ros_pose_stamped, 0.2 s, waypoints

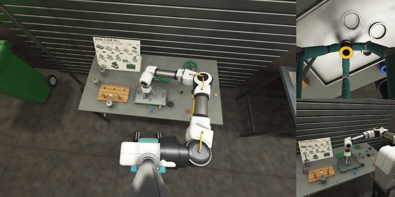R 475 26 68, -1 0 -100, -90 -44 1, 22, tips 0 -17 199, 16 9 200, -14 9 199. Base. Camera 36 -3 1143, 36 1 -93, 3 -100 0
pose: {position: {x: 0.4749, y: 0.0263, z: 0.0679}, orientation: {x: 0.848, y: -0.530, z: -0.003, w: 0.001}}
gripper: {position: 0.0219}
thumb: {thumb_x: 0.0000, thumb_y: -0.0167, thumb_z: 0.1990}
index: {index_x: 0.0157, index_y: 0.0093, index_z: 0.1996}
middle: {middle_x: -0.0145, middle_y: 0.0090, middle_z: 0.1992}
base: {forward: 0.0000, left: 0.0000, turn_left: 0.000}

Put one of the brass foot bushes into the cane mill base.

pose: {position: {x: 0.4747, y: 0.0265, z: 0.0619}, orientation: {x: 0.847, y: -0.531, z: -0.004, w: 0.001}}
gripper: {position: 0.0074}
thumb: {thumb_x: 0.0000, thumb_y: -0.0038, thumb_z: 0.1950}
index: {index_x: -0.0033, index_y: -0.0016, index_z: 0.1925}
middle: {middle_x: 0.0032, middle_y: -0.0011, middle_z: 0.1923}
